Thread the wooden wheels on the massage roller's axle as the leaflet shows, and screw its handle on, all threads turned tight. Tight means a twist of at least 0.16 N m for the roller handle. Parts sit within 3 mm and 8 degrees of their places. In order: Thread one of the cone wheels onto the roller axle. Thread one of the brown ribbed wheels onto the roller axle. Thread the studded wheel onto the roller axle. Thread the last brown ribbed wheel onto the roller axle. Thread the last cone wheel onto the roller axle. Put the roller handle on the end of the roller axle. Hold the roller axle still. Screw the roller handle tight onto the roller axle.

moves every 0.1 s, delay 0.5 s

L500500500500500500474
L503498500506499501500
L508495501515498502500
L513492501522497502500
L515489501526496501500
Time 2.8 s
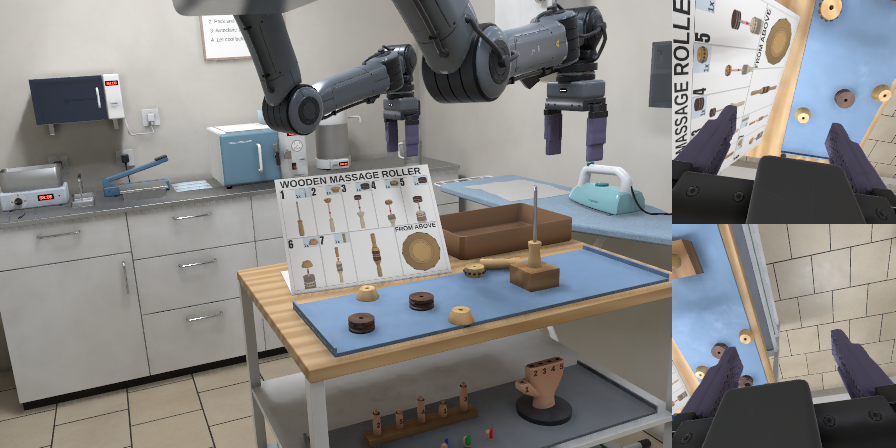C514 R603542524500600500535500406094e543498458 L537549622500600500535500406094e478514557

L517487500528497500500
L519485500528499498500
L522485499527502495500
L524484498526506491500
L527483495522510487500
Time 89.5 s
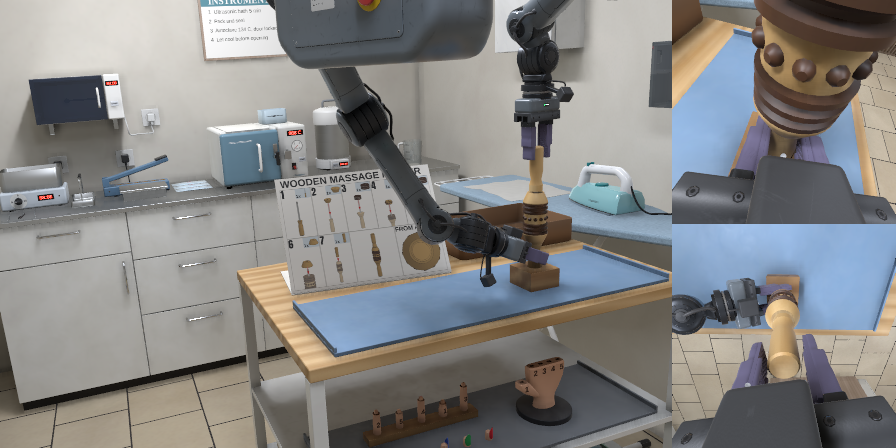C514 R609553595500600500578500562039e620450529 L613612596582541539543500410029e513525592

R500500501500446500500e500500500
R501500500500446500500e502502499
R500500500500445500500e502502499
R500500500500445500500
R500500500500446500500e499497500
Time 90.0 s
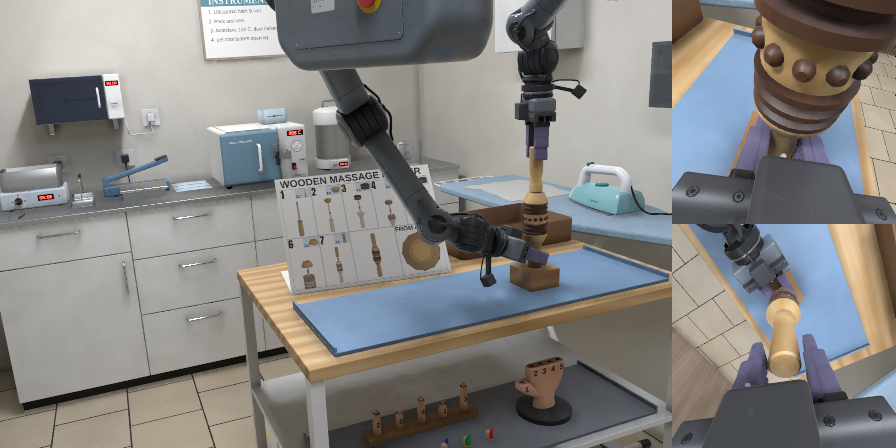C514 R609553594500600500486500599039e618446529 L613612596582541539543500410029e512525592

R500500500500446500500e502503499
R500500500500446500500e502502499
R500500500500445500500e500499500
R500500500500445500500e500500500
R500500500500446500500e500500500
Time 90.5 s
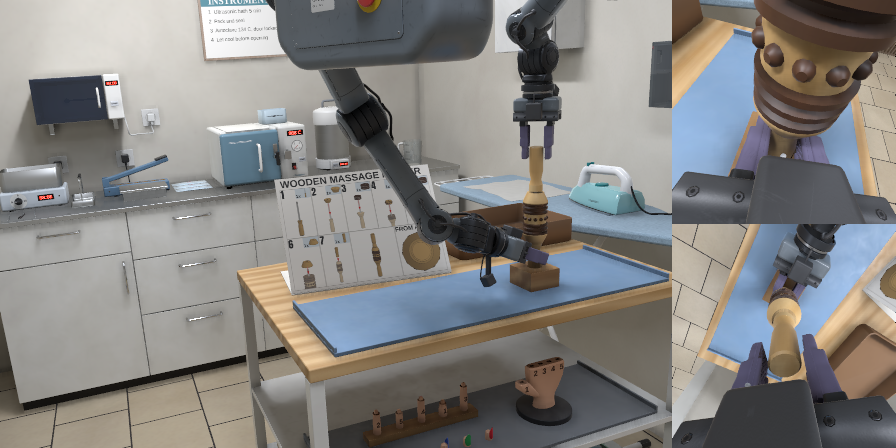C514 R609553595500600500412500547039e618445530 L613612596582541539543500410029e512525592

R500500500500446500500e500500500
R500500500500446500500e500500500
R500500500500446500500
R500500500500449500500
R500500500500468500500
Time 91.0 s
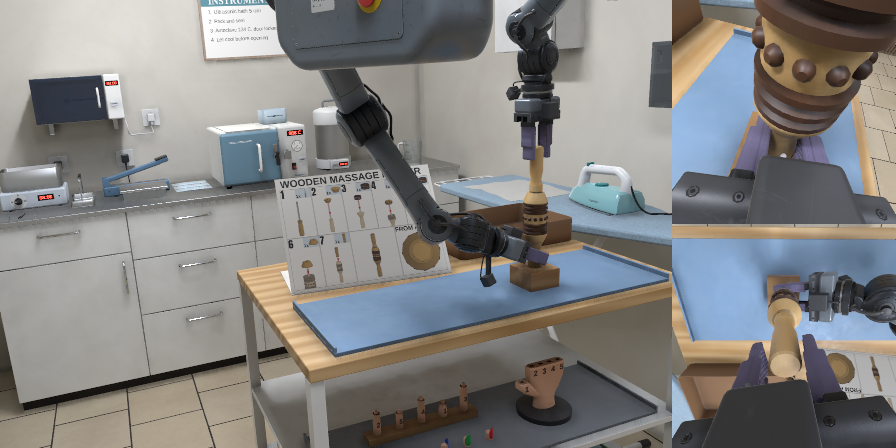C514 R609553595500600500421500439039e618446529 L613612596582541539543500410029e512525592

hold
hold
R500500500500500500483
hold
hold
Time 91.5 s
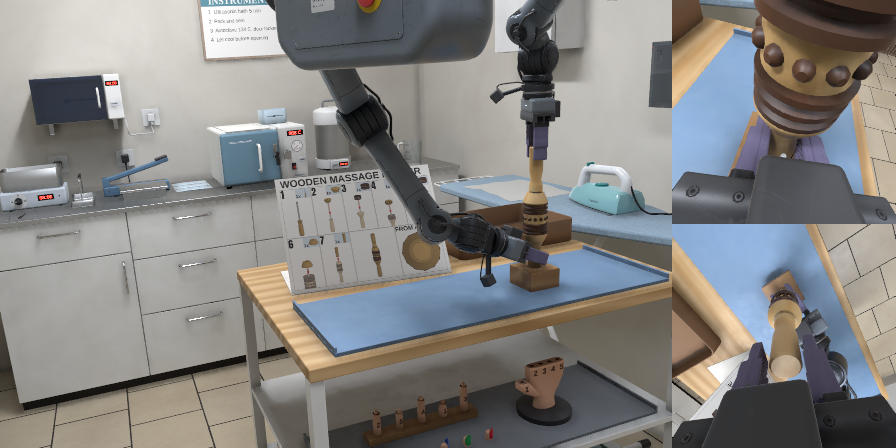C514 R609553595500600500499500400039e616443530 L613612596582541539543500410029e512525592

hold
hold
hold
R500500500500504500500
R500500500500523500500
R500500500500544500490
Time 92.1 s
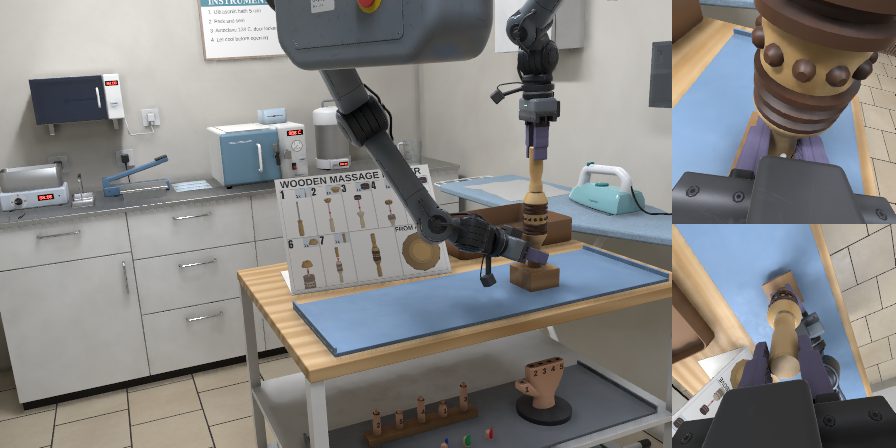C514 R609553595500600500509500400029e616442530 L613612596582541539543500410029e512525592

R500500500500553501500
R500500500500554501500
R500500500500555500500
R500500500500555500500
R500500500500555500500
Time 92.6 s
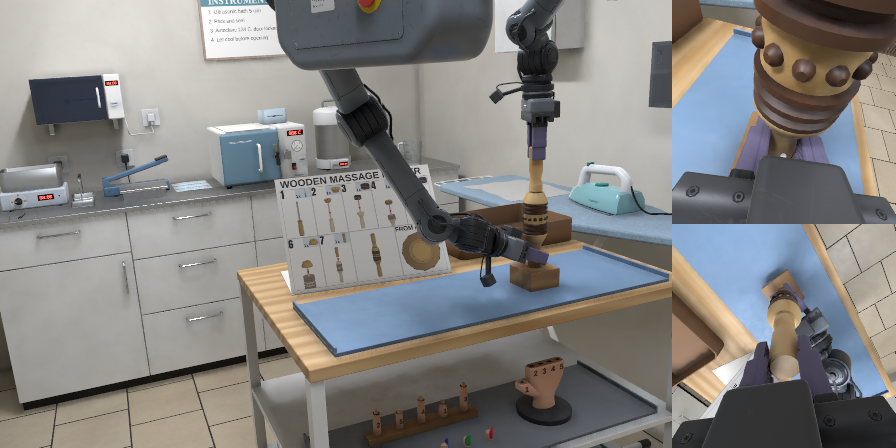C514 R609553595500600500494500400029e617443530 L613611596582541539543500410029e512525592

R500500500500554500500
R500500501500554500500
R501500501500554500500e501506500
R500500500500555500500e500499500
R500500500500555500500e500497500
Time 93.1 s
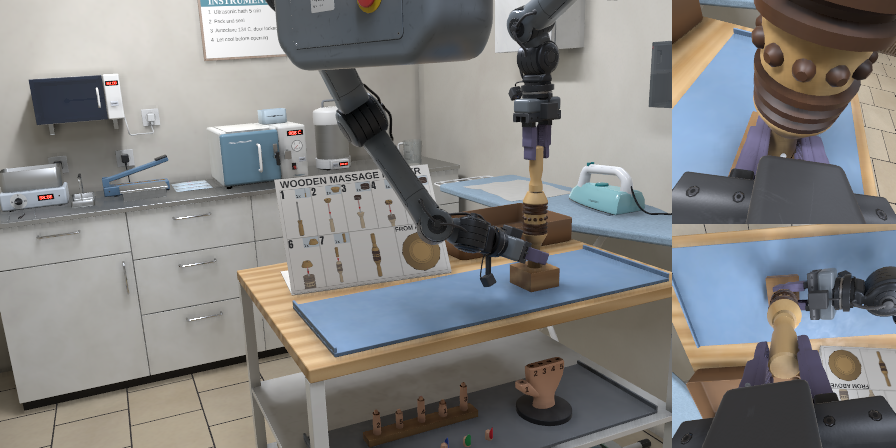C514 R609553594500600500407500464029e621452528 L613611596582541539543500410029e512525592

R500500500500555500500e501500500
R500500500500554500500e501500500
R500500500500554500500e501499500
R500500500500555500500e501501499
R500500500500555499500e499499500
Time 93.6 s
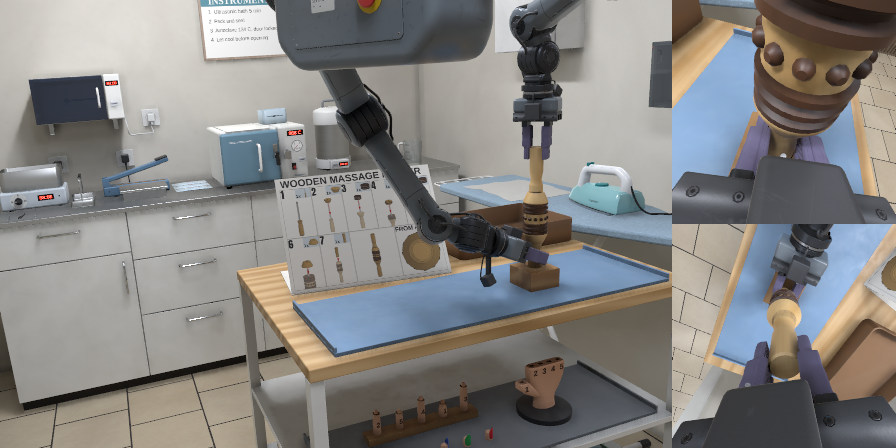C514 R609553595500600500415500553029e622457527 L613611596582541539543500410029e512525593

R500500500500555499500e500499501
R500500500500554500500e501502499
R501500500500554500500e501500500
R500500500500555500500e500499499
R500500500500555499500e500500501
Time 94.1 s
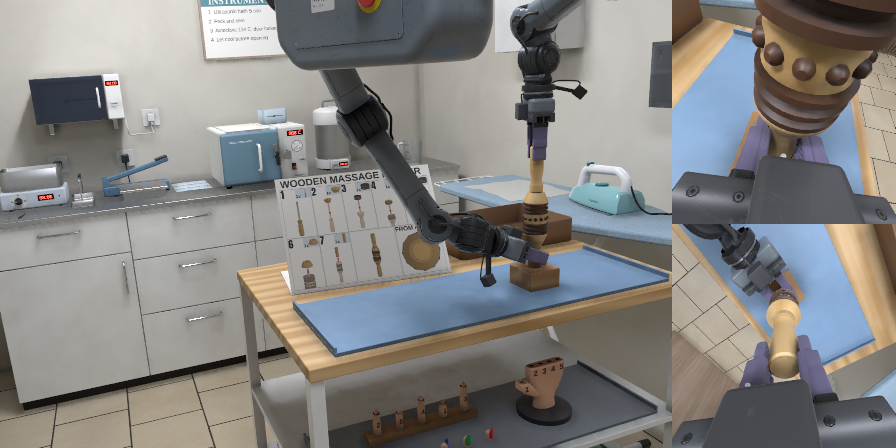C514 R609553594500600500514500599029e622457527 L613611596582541539543500410029e512525592

R500500500500555499500e500500501
R501500500500555500500e500499499
R501500500500555500500e501501500
R500500500500555500500
R500500500500554500500
